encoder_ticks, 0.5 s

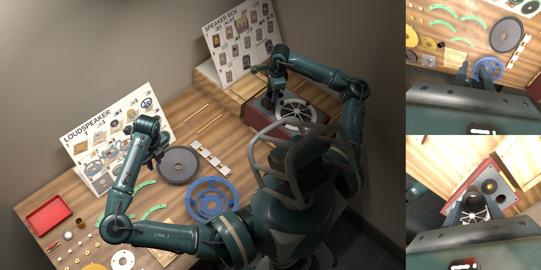R joints 105 53 -86 92 -80 106 -28, 477 -292 265, 0 -1 -100, 93 -36 0, 53. L joints 115 57 -87 105 110 -109 -114, 408 271 311, 1 0 -100, 25 -97 0, 26. Torso joints 380. Base. Camera -270 497 1430, 50 -31 -81, -53 -85 0
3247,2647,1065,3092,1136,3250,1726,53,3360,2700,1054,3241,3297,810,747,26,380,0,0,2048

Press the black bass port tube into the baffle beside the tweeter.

3231,2622,1041,2813,1058,3245,1738,43,3359,2700,1054,3241,3297,811,747,26,380,0,0,2048
